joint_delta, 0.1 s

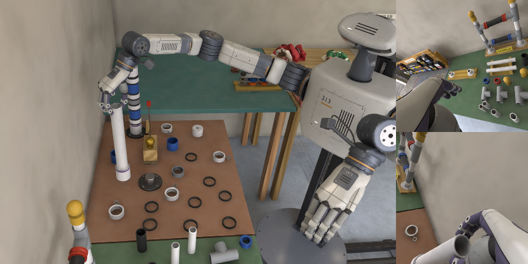R joints 114 58 -102 57 97 -66 -1, 670 -511 365, 1 1 -100, 100 0 1, 33, tips 15 21 124, 24 69 125, 6 69 125, -10 41 57, -22 41 51. L joints 97 44 -63 98 69 -98 48, 589 209 416, 0 0 -100, -100 0 0, 96, tips 15 12 123, 21 -106 124, 4 -106 125, -13 -107 122, -28 -104 102. Torso joints 628. Camera 1148 368 1015, -56 -56 -61, -73 68 5

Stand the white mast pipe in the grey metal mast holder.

R529524503559480474539485t502526492i498486496m500487495r499501499l500500500 L500501500502500500501500
